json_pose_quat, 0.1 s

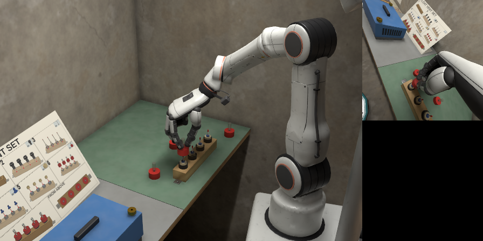R 454 -221 146, 1 1 -100, 93 35 2, 3, tips 21 53 177, 33 77 178, 9 78 178, -14 59 83, -31 58 75. Base. Camera 115 1012 959, 24 -84 -49, -96 -27 -1
{"arm": {"position": [0.454, -0.221, 0.146], "rotation": [0.003, 0.568, 0.823, 0.008], "gripper": 0.003, "thumb": [0.021, 0.053, 0.177], "index": [0.033, 0.077, 0.178], "middle": [0.009, 0.078, 0.178], "ring": [-0.014, 0.059, 0.083], "little": [-0.031, 0.058, 0.075]}, "base": [0.000, 0.000, 0.000]}

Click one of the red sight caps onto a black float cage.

{"arm": {"position": [0.455, -0.221, 0.144], "rotation": [0.002, 0.568, 0.823, 0.009], "gripper": 0.000, "thumb": [0.022, 0.058, 0.175], "index": [0.033, 0.074, 0.177], "middle": [0.009, 0.076, 0.177], "little": [-0.030, 0.058, 0.075]}}
